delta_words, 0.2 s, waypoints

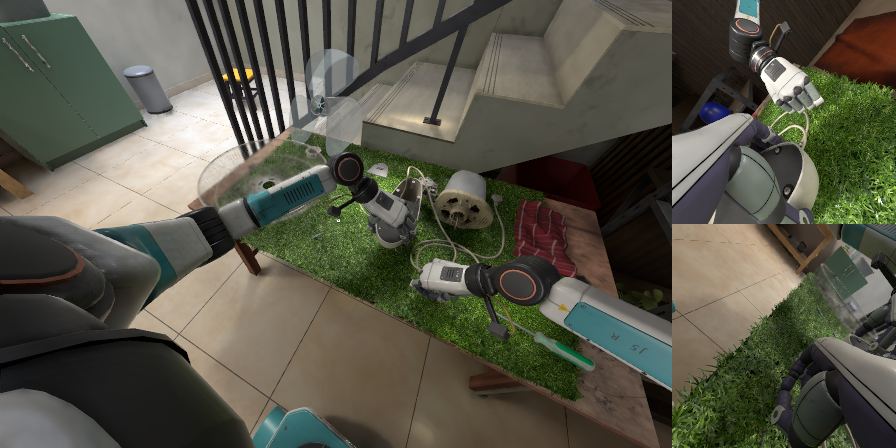R 224 539 219, 5 99 9, -89 0 46, 0, tips 17 40 103, 20 54 103, 7 32 71, -8 29 65, -18 31 58. L 144 476 356, 23 97 7, -85 16 49, 80, tips 14 -1 122, 21 -95 122, 3 -97 123, -13 -104 119, -28 -93 102. Camera 544, 0 77 64, 100 0 0

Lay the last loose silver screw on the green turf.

R right 0 open 1t500495501i499506501m500501503r500500503l500500506 L down 1 tipaway 0 close 15t501479499i499505501m500506500r501509502l500499500
